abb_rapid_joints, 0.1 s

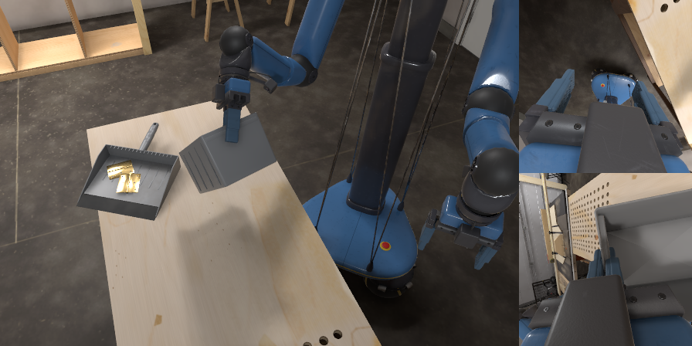R joints 19 18 116 32 -88 37, 630 -286 318, 76 29 -58, -34 -59 -73, 7. L joints 0 50 66 0 -115 0, 684 216 257, 0 0 -100, 0 -100 0, 94. Torso joints 816. Camera 1232 62 950, -62 -28 -73, -41 91 0
T_ROB_R: MoveAbsJ [19.4,18.3,116.0,31.5,-87.7,37.0], vmax, fine, tool0;
T_ROB_R: g_MoveTo 7.2;
T_ROB_L: MoveAbsJ [0.0,49.6,65.6,0.0,-115.2,0.0], vmax, fine, tool0;
T_ROB_L: g_MoveTo 94.0;
Set_torso [816.3];

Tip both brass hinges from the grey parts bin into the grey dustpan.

T_ROB_R: MoveAbsJ [12.5,19.3,115.3,27.1,-90.6,34.1], vmax, fine, tool0;
T_ROB_R: g_MoveTo 0.6;
T_ROB_L: MoveAbsJ [0.0,49.5,65.8,0.0,-115.3,0.0], vmax, fine, tool0;
